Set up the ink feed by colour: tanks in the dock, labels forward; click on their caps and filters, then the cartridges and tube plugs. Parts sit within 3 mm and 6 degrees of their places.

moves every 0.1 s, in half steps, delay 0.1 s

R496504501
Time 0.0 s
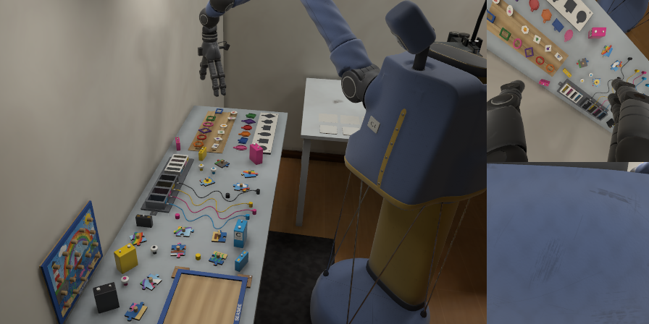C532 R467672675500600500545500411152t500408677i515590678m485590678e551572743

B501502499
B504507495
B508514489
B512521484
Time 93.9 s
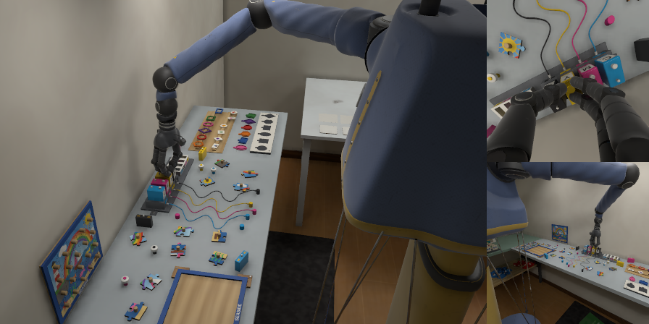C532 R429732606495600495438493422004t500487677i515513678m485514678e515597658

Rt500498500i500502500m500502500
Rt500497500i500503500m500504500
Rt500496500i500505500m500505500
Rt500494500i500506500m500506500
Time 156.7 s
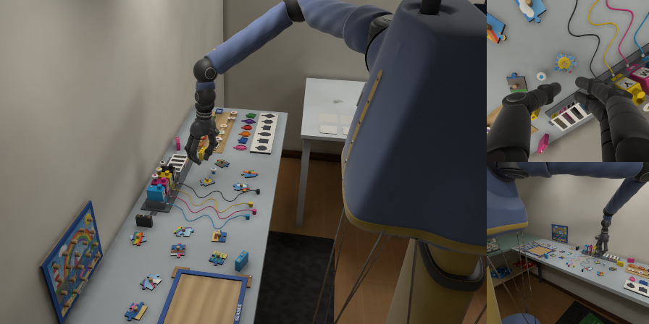C532 R463734632492600496426491434024t500476677i515523678m485523678e552596678

R552554554505500496500
R533552535
R513540519
R503524508
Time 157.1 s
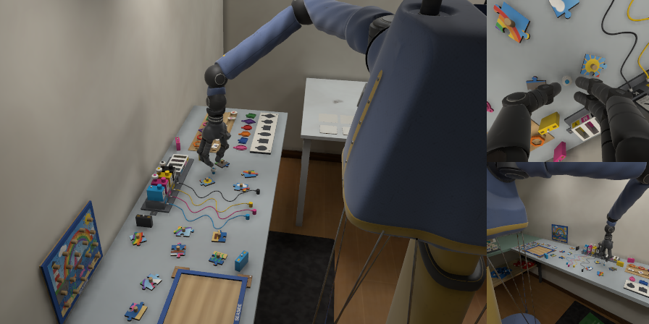C532 R471744640493600498426494434024t500476677i515523678m485523678e557599680

hold
hold
R501512502
R501520502
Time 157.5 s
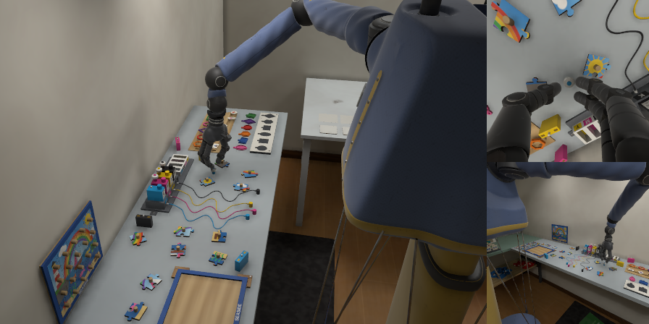C532 R471745640493600498425494434024t500476677i515523678m485523678e557600680

R498528501
R496532501
R499528503e495502497
R499520503
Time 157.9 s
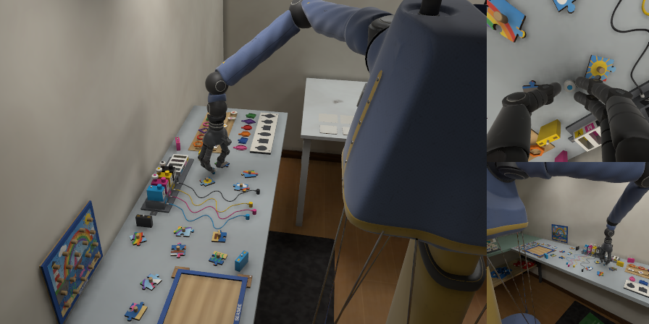C532 R471750640494600498425494434024t500476677i515523678m485523678e555602679

R498512501
hold
hold
hold
Rt500505500i500496500m500496500
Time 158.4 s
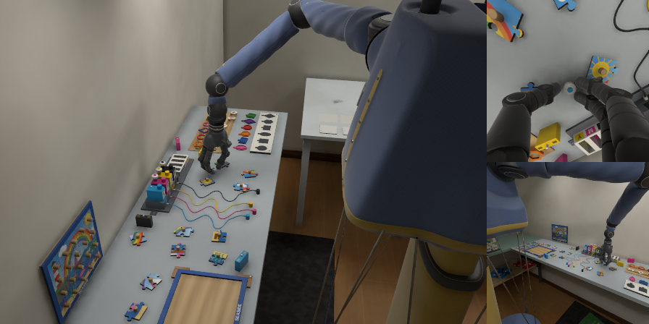C532 R471751640493600498425494434024t500476677i515523678m485523678e554602679

hold
Rt500505500m500496500
Rt500505500i500496500m500496500
Rt500501500i500496500m500496500
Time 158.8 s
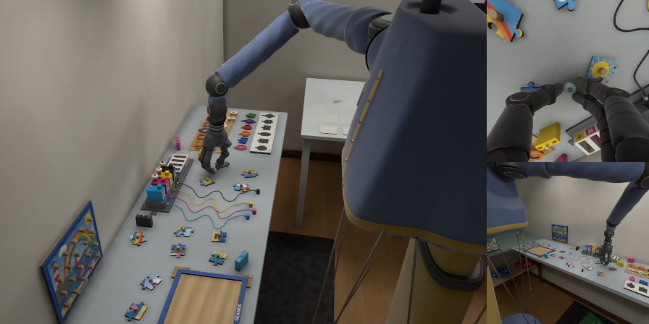C532 R471751640493600498425494434015t500481677i515519678m485519678e554602679

Rt500501499i500501500m500499500
Rt500505498i500498499m500497499
Rt500511496i500495498m500495498
Rt500513495i500491497m500492497
Rt500511496
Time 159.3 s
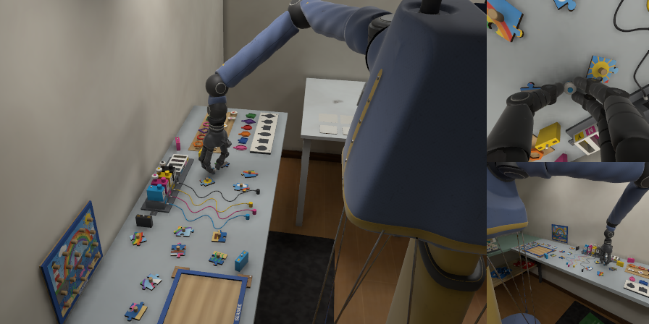C532 R471751640493600498425494434013t500483676i515519678m485518678e554602679

R499498503i500491497m500490496
R499488503
R492470494
R479452482t500511496m500491497
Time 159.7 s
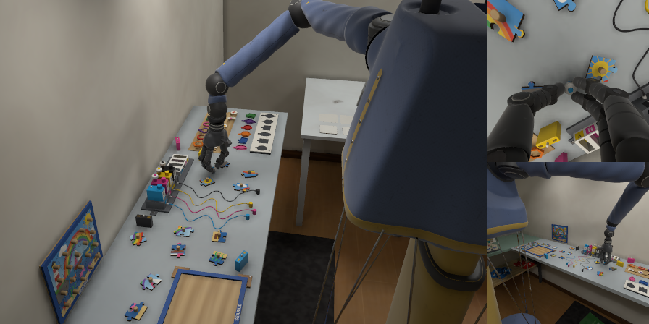C532 R471749640493600498425494434012t500484676i515518678m485517678e555601679

R462444464
R444446447e455474486
R436456435
R430462431
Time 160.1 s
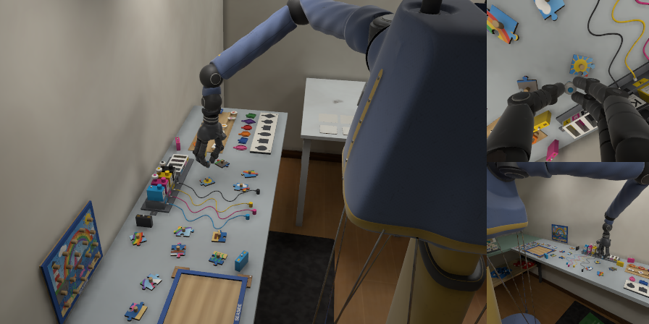C532 R462737631493600498426493434012t500484676i515518678m485518678e546597676

R427470430
R427474430
R429476429e423484461
R429476429
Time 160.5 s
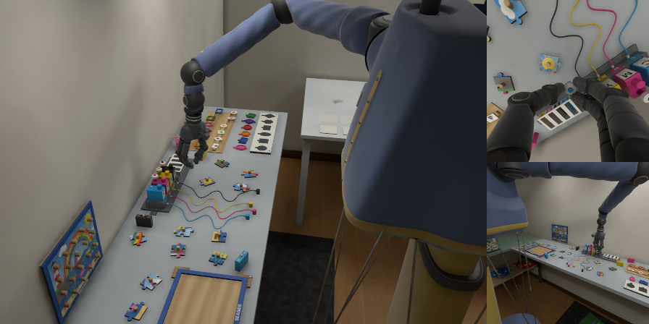C532 R450731617494600498425494434012t500484676i515518678m485518678e535596671

R427476428
R429476427
R427480428
R427484428e426488443
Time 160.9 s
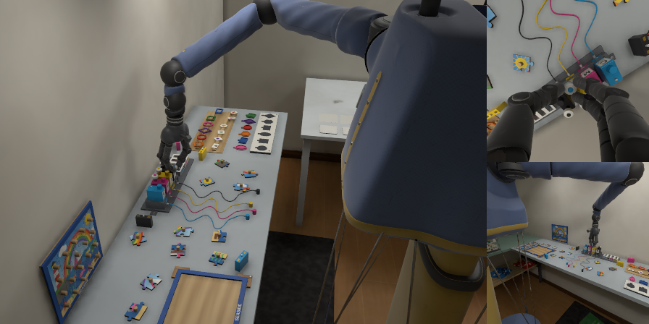C532 R433724600494600498425494434012t500484676i515518678m485518678e514594658

R431494433
R437508439
R455522454
R475526477
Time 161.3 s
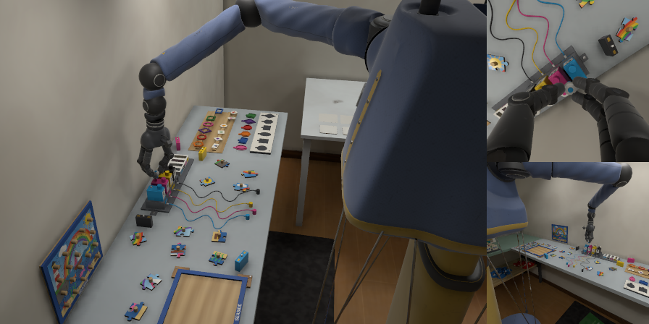C532 R419724586494600498425494434012t500484676i515518678m485518678e501595647

R492522494
R499514503
R499506503
hold
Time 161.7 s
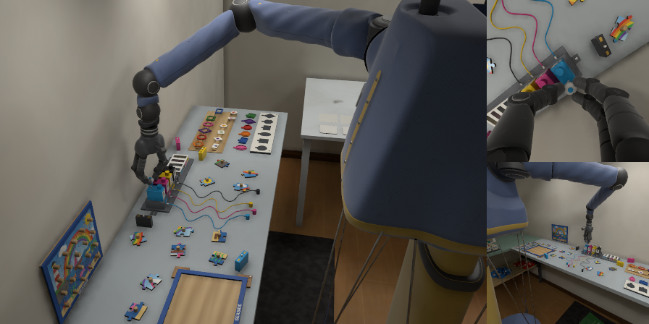C532 R418726584494600498425494434012t500484676i515518678m485518678e500597645

hold
hold
R497508505
R499514504497500499500
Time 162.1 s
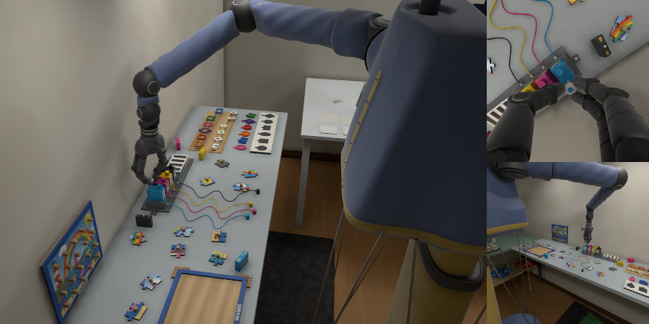C532 R417727583494600498425494434012t500484676i515518678m485518678e500597645

R499518504
R499520503
R497520503
R499516503
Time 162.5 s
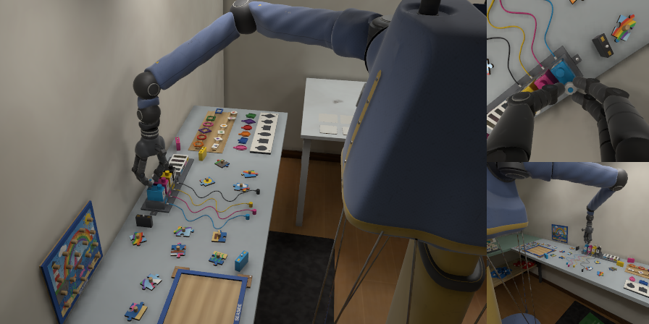C532 R418730584494600497425494434012t500484676i515518678m485518678e500599645

R499510503
hold
hold
Rt500505498i500496498m500495498
Rt500499500i500499500m500499500
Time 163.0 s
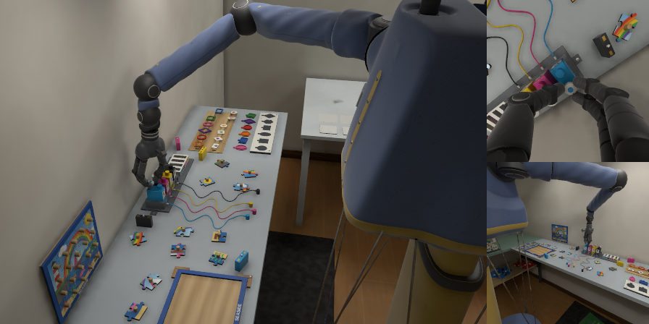C532 R417730584494600497425494434012t500484676i515518678m485518678e500600645

Rt500498500i500502500m500502500
Rt500498500i500503500m500503500
Rt500497500i500504500m500504500
Rt500497500i500504500m500504500
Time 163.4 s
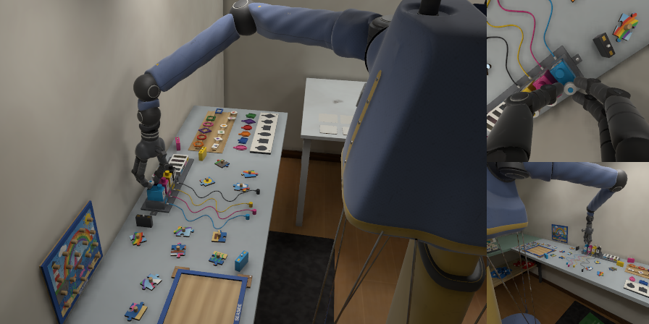C532 R418731584494600497425494434018t500481677i515521678m485520678e500600645

Rm500502500
Rt500497500i500501500
R498498501i500499500e497488499
R498488501t500498500e495480497
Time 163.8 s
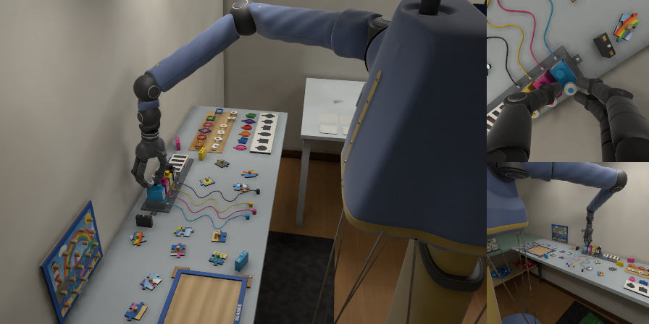C532 R418731584494600497425494434023t500477677i515523678m485522678e500599645

R501480502498500501500
R506480504495500504500
R517488507491500510500
R530498507487500513500
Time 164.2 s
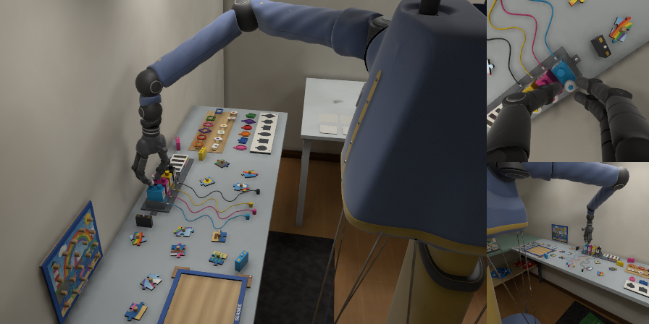C532 R419726584492600495426491434024t500476677i515522678m485522678e502597647

R530506507487500511500
R518510504489500506500
R507514502
R502518499498500501500
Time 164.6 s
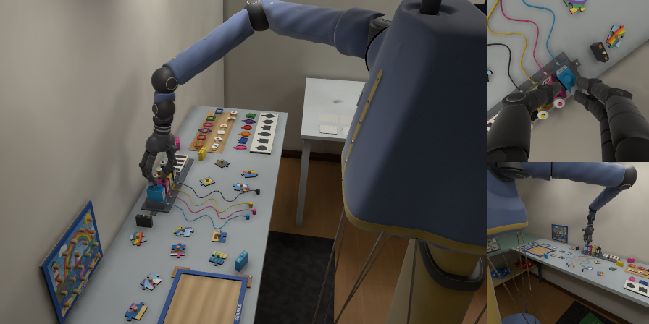C532 R424727584486598488427481435024t500476677i515522678m485522678e512599656

R501518502
R502520506i500501501m500501501
R504524507
R504530507m500501502
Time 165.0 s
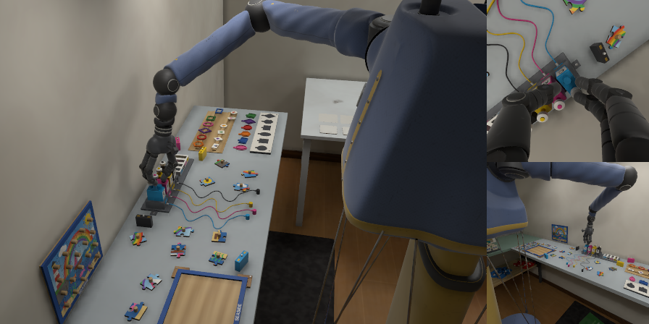C532 R424728584484598487427479435024t500476677i515523678m485522677e514600657

R504534505
R504538505m500501503
R506540506
Rm500501505
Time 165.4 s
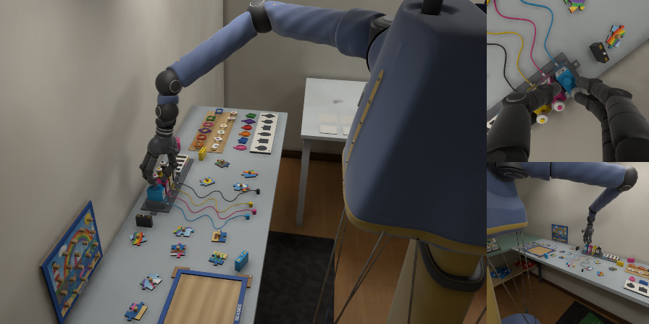C532 R424729584482597487427478435024t500476677i515523678m485523675e515601658

R504530507
R502516506
R497504503m500500505e483484489
R497496503
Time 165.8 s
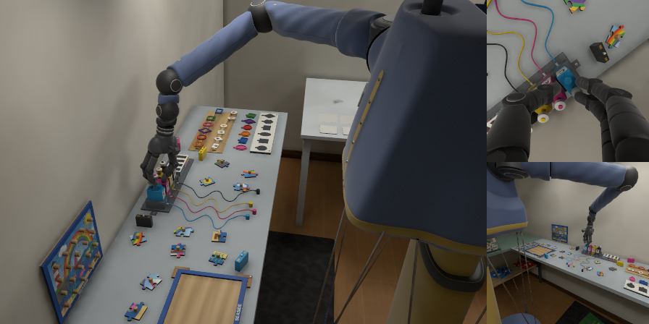C532 R424728584483598487427478435024t500476677i515523678m485523679e515600658

R496494501
R498496501
Rm500500498
Rm500499497
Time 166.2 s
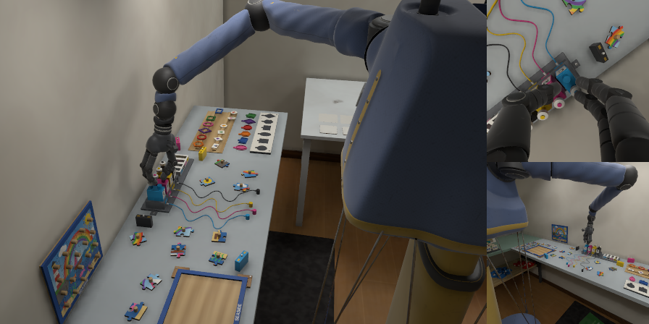C532 R424726584485598487427480435024t500476677i515523678m485523681e513599657

hold
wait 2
R497506503
hold
hold
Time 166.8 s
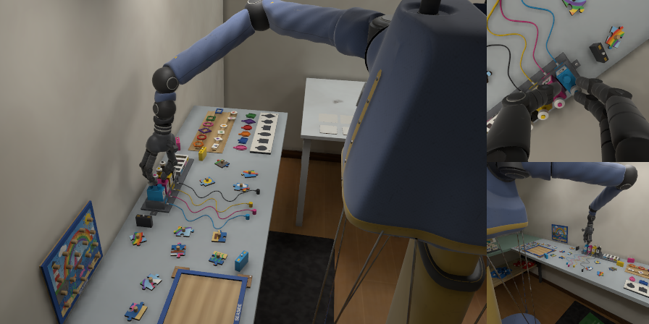C532 R424726584485598487427481435024t500476677i515523678m485522678e513599657

hold
R505492496t500492500i500507500m500508500
R514482487t500483500i500516500m500517500
R538482464502498499500t500481500i500519500m500520500
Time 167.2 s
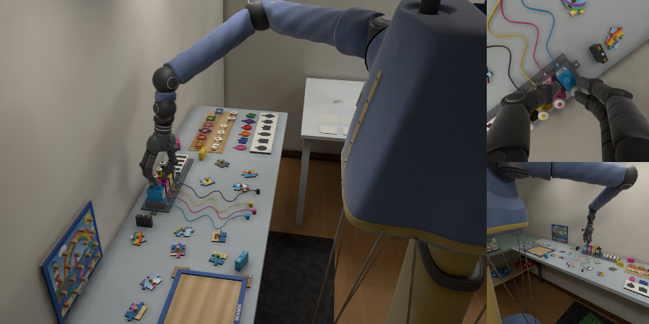C532 R425724583485598488426481435037t500469677i515529679m485529678e514598657

R562494439501494497500m500514500e494492496
R573502422503492497500e486492490
R577508421503492495500e480500484
R579512420503490495500e476506481
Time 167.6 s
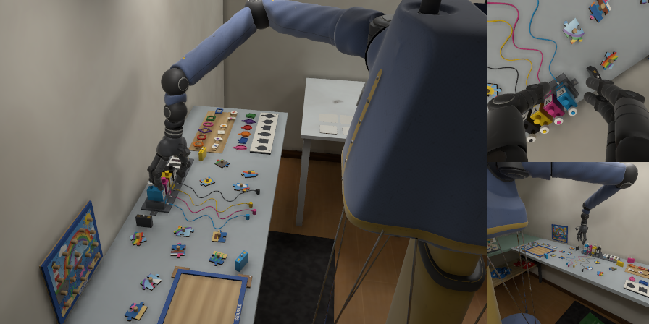C532 R438723570487598489429483432064t500456677i515542679m485542678e513597657

R579514420503490495500e470508474
R579512420503490495500e464506468
R577514421504490492500e455508460
R577514421504488492500e450512453
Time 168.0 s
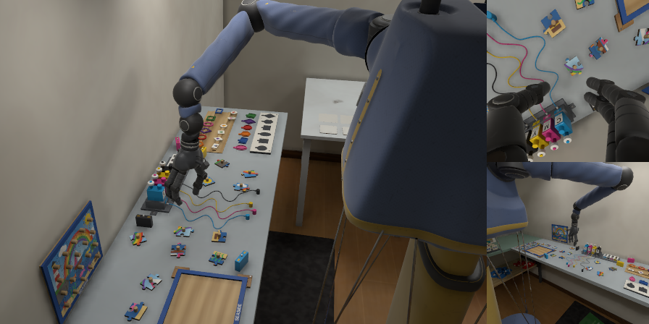C532 R457725551491599491434487426064t500456677i515543679m485542678e505599650

R579514420504488494500e447512448
R579512420503488495500e446516440
R579512420504490494500e440516434
R577512421504490494500e436518423
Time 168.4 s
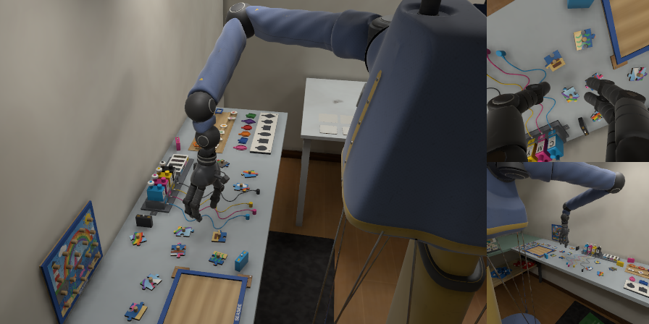C532 R474727534495600494440492420064t500456677i515543679m485543678e495603639

R577514421504490494500e433520415
R579518420503490495500e435524408
R577522423503490497500
R572532427503492497500
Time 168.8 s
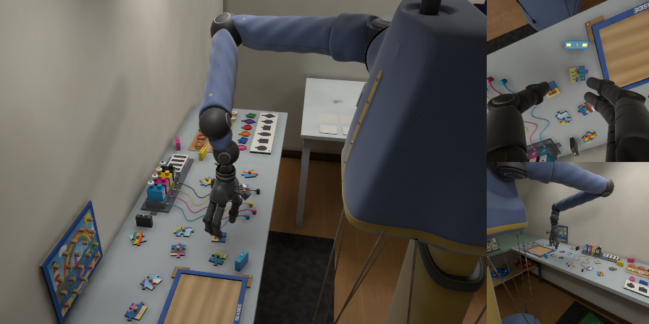C532 R491730517498600497446496416064t500456677i515543679m485543678e483608622

R567542435503494497500
R544544455501496497500
R520540478
R505526496
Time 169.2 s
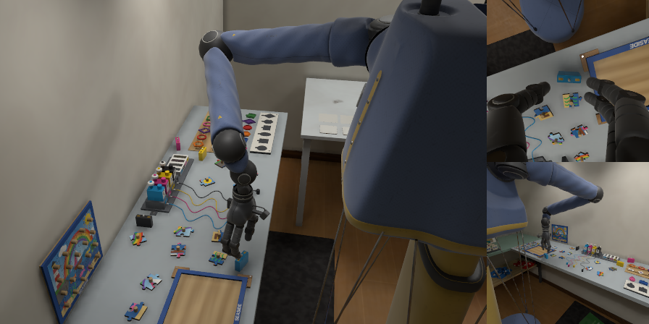C532 R501738506499600498448498414064t500456677i515543679m485543678e477618609

hold
hold
hold
hold
hold
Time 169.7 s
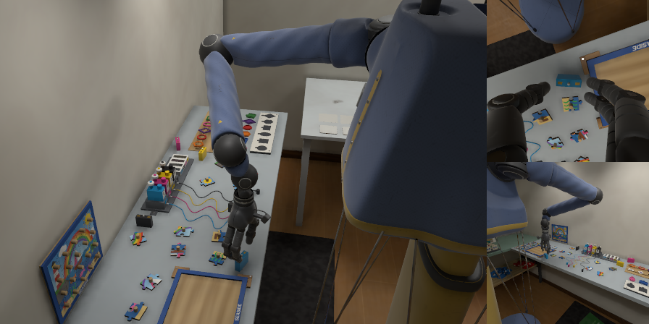C532 R501740506500600498448498414064t500456677i515543679m485543678e477619609

hold
R499500503
hold
hold
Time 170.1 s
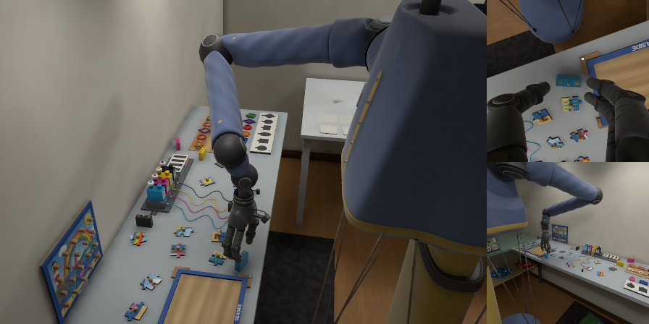C532 R501739506500600498448498414064t500456677i515543679m485543678e477619609

hold
R497512503
R497524503e494508481
R499534503
R499536503
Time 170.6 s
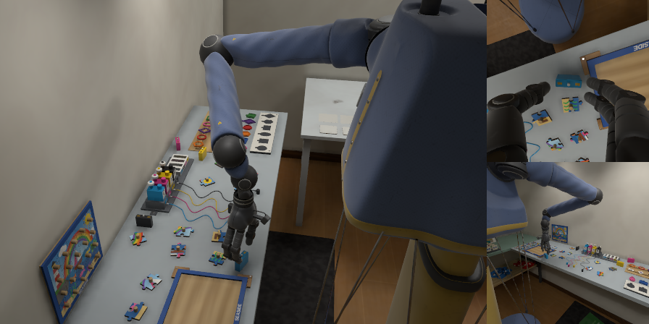C532 R501742506500600498448498414064t500456677i515543679m485543678e477621608

R499530503
R499522503
R499514503
R499506503500500500500
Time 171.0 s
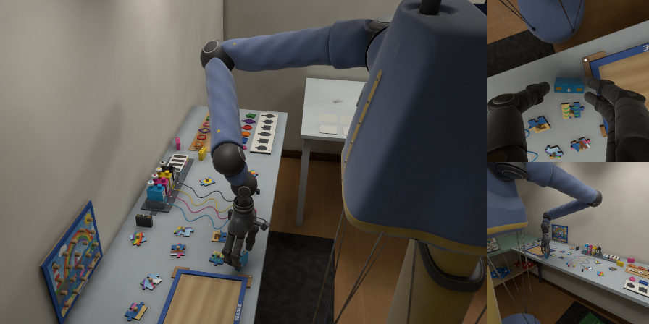C532 R501747506500600498448498414064t500456677i515543679m485543678e478624608

hold
hold
Rt500504500i500495500m500495500
Rt500505500i500494500
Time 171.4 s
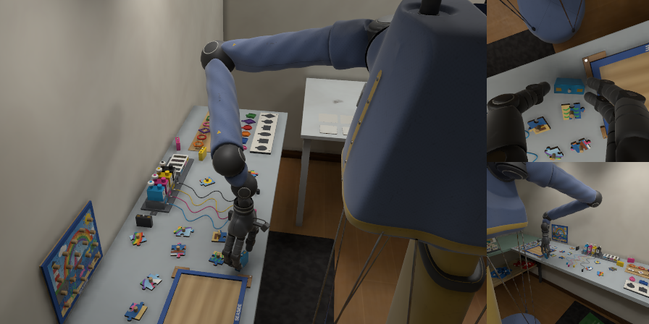C532 R501747506500600498448498414063t500457677i515542679m485542678e478624608

Rt500505500m500495500
Rt500505500i500494500m500495500
Rt500505500i500494500m500494500
Rt500505500i500494500m500494500
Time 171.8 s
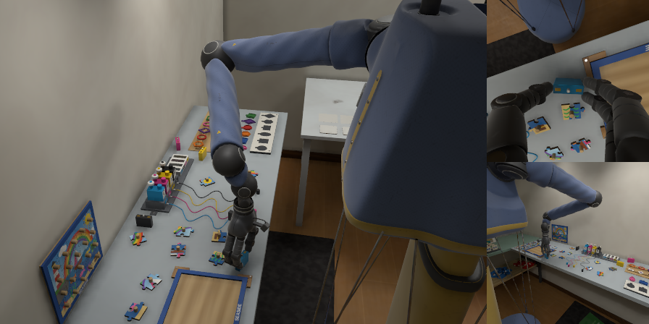C532 R501747506500600498448498414051t500462677i515536679m485536678e478624608

Rt500503499i500497499m500498499
Rt500510498i500492498m500493498
Rt500517495i500487496m500488496
Rt500519495i500486496m500487497
Rt500519495i500485496m500486497
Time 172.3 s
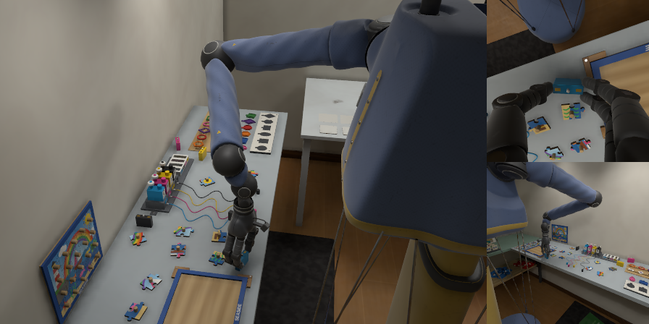C532 R501747506500600498448498414048t500464676i515534678m485534678e478624608

R497490503
R496476506
R485456524500504500500
R476446546500510500500
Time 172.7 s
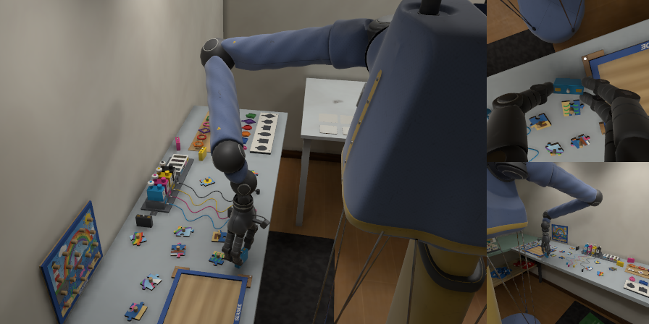C532 R501744507500600498448498414048t500464676i515534678m485534678e478622609

R461448570499514498500e521438562
R452462588499518498500e536444574
R444472597500520500500e547454581
R445480599500522500500e552462577
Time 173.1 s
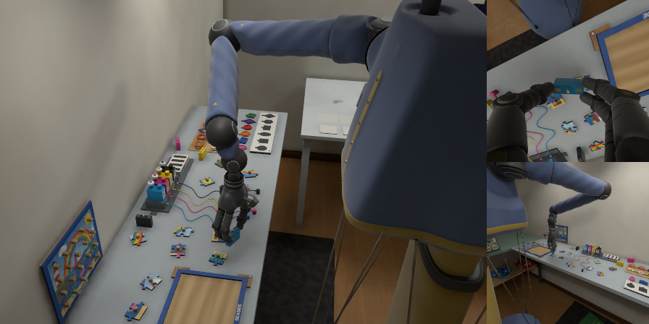C532 R493733522500600498439498421048t500464676i515534678m485534678e484611624

R444484597500524500500e552464573
R444486597500524500500e554470566
R443488600502524499500e553472562
R445488599502526499500e550472555
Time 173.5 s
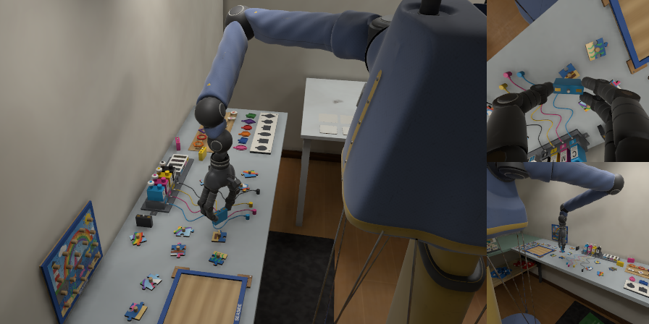C532 R480729545499600498425498434048t500464676i515534678m485534678e500603645

R443488600500526500500e551470550
R443488600500526500500
R445488599500528500500
R445488599501528502500
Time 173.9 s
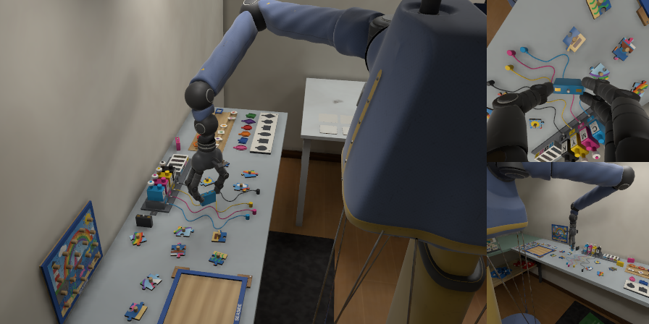C532 R468726566499600498413499450048t500464676i515534678m485534678e512598656

R445486599501528502500e543478534
R443486600502528499500e537480530
R443486600502528499500e531478523
R445488599500526500500
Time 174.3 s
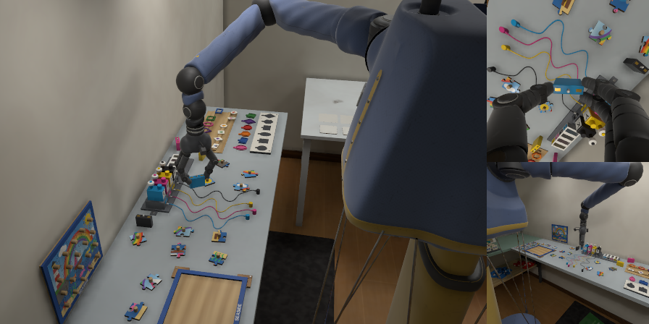C532 R457722586499600499405499469048t500464676i515534678m485534678e521594663

R445488599501526502500
R445488599501526502500
R445488599503526501500e514486510
R444490597502526499500e506484504
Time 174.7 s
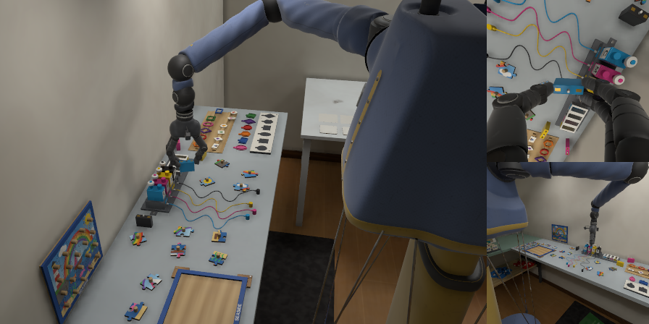C532 R445719607499600499401498487048t500464676i515534678m485534678e526593666

R442496598500524500500e506492504
R442506598501522502500e501498502
R449530593503520501500e497508497
R454552583503520501500
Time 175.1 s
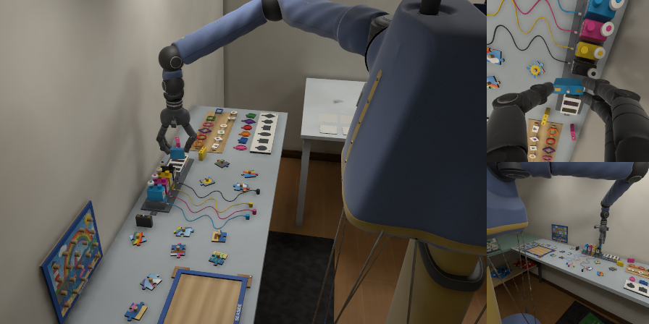C532 R435719625499600499400499502048t500464676i515534678m485534678e526592666

R467576560501518502500
R477582537501514502500
R489570518
R496546506
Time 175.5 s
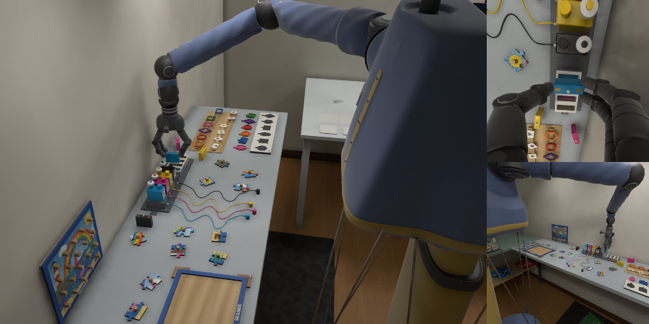C532 R429733636499600499401499514048t500464676i515534678m485534678e522599663

R498524501501502502500
hold
hold
hold
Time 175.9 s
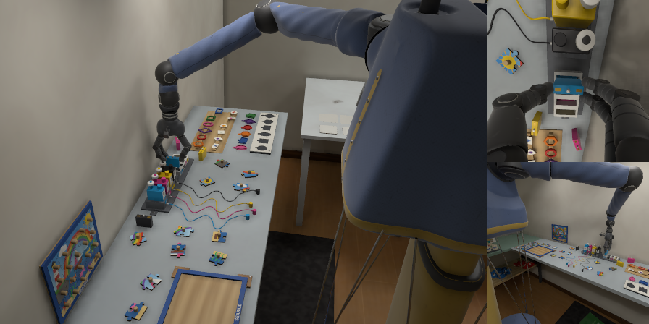C532 R429737636498600500401498515048t500464676i515534678m485534678e522603663

hold
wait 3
R498508501
R497512499e493494498
R497516499
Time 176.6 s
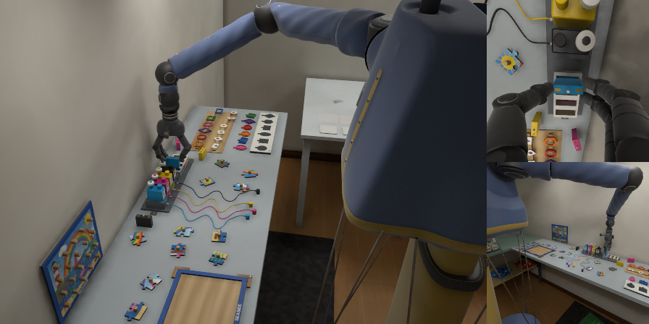C532 R429738636498600500401498515048t500464676i515534678m485534678e521602662

R498514501502500499500
R501516502
R499516503
R499516503
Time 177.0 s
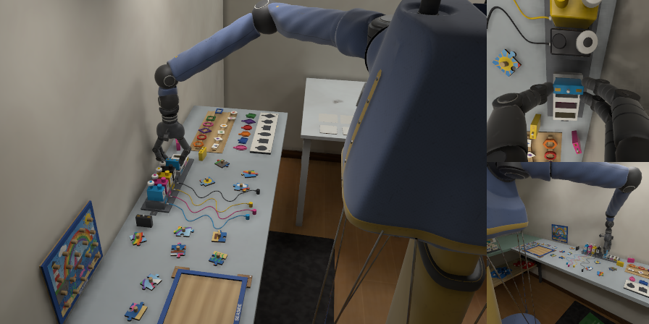C532 R429740635498600501401498515048t500464676i515534678m485534678e520603661

R499516503
R498516501
R498516501
hold
